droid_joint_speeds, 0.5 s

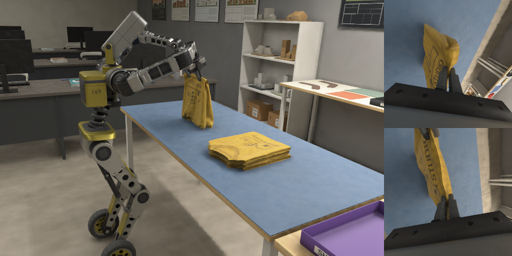R joints 117 24 -99 84 -83 77 -32, 551 -66 308, 42 12 -90, 91 0 42, 6. L joints 136 17 -127 84 -60 58 142, 551 67 308, 42 -12 -90, 91 0 42, 6. Torso joints 380. Base. Camera -398 -1729 646, 45 83 -32, 88 -47 3

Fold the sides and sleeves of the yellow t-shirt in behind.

[-0.02, 0.15, -0.02, 0.43, -0.03, -0.02, 0.28, 0.96, 0.10, 0.09, -0.07, 0.44, -0.08, -0.14, 0.28, 0.96, 0.000, 0.000, 0.000, 0.000]
